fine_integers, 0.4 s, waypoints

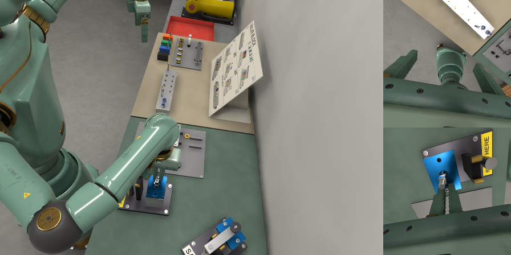R 495 -289 970, -1 -7 -100, -96 27 0, 8. L 465 239 1146, 0 0 -100, 17 -98 0, 110. Base. Camera 447 -652 1653, 20 61 -76, 98 -16 13
49498,-28934,96957,18690,-24595,691,783,46546,23950,114631,31270,2729,-23,11000,0,0,0

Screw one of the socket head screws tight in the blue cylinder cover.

49512,-28841,96795,12045,-28577,698,0,46586,23973,114612,31268,2730,-27,11000,9,-4,-1
